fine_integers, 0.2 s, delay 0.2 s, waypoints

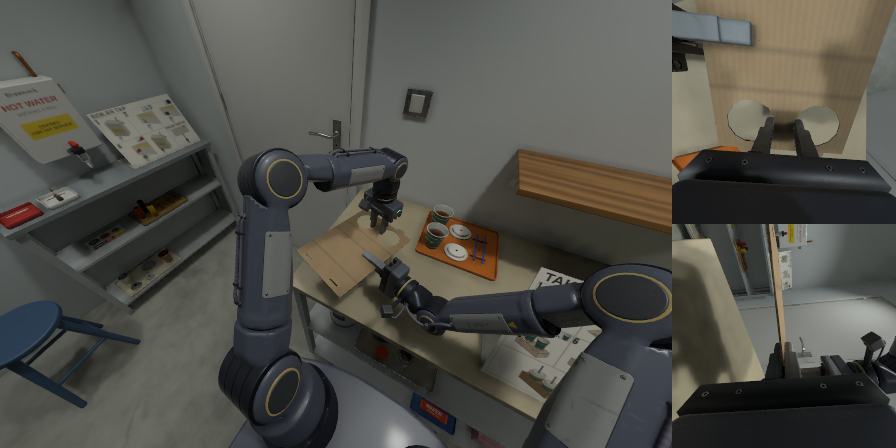R 430 156 141, 34 94 0, 0 0 100, 2. L 547 172 152, 1 0 -100, 34 94 0, 28. Base. Camera 44 41 664, 62 35 -70, 49 -87 0
43034,15636,14051,3596,20328,20300,181,54737,17176,15162,5410,30885,27,2813,0,0,0

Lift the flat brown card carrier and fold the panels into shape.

43072,15631,14065,3566,20373,20211,0,54774,17186,15168,5307,30843,-19,4413,36,54,7
